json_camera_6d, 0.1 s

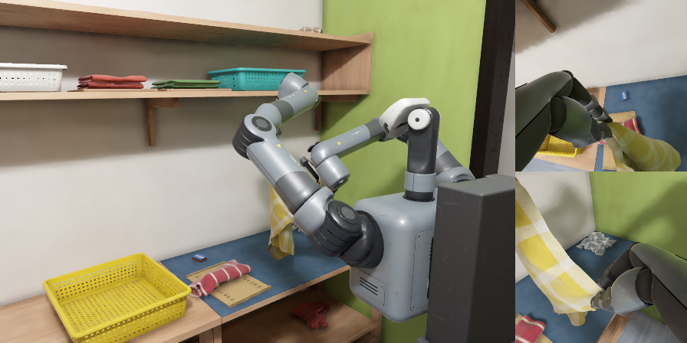R 156 107 1193, -52 68 52, 57 -18 80, 0, tips 16 41 125, 24 53 126, 6 51 125, -13 48 121. L 47 -89 1285, 12 96 24, 92 -2 -38, 0, tips 16 -39 124, 24 -51 125, 6 -50 126, -13 -47 121. Base. Camera 663, -2 -98 -20
{"right": {"position": [0.156, 0.107, 1.193], "rotation": [-0.641, -0.710, 0.292, 0.566, -0.179, 0.805], "gripper": 0.000, "thumb": [0.016, 0.041, 0.125], "index": [0.024, 0.053, 0.126], "middle": [0.006, 0.051, 0.125], "ring": [-0.013, 0.048, 0.121]}, "left": {"position": [0.047, -0.089, 1.285], "rotation": [0.366, -0.269, 0.891, 0.923, -0.017, -0.384], "gripper": 0.000, "thumb": [0.016, -0.039, 0.124], "index": [0.024, -0.051, 0.125], "middle": [0.006, -0.050, 0.126], "ring": [-0.013, -0.047, 0.121]}, "base": [0.000, 0.000, 0.000]}

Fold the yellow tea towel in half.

{"right": {"position": [0.176, 0.098, 1.198], "rotation": [-0.703, -0.651, 0.287, 0.524, -0.201, 0.828], "gripper": 0.000, "thumb": [0.019, 0.061, 0.117], "index": [0.023, 0.040, 0.122], "middle": [0.006, 0.045, 0.123], "ring": [-0.013, 0.048, 0.121]}, "left": {"position": [0.045, -0.086, 1.284], "rotation": [0.312, -0.309, 0.898, 0.938, -0.048, -0.342], "gripper": 0.000, "thumb": [0.019, -0.059, 0.117], "index": [0.023, -0.039, 0.120], "middle": [0.006, -0.043, 0.122], "ring": [-0.013, -0.047, 0.121]}, "base": [0.000, 0.000, 0.000]}
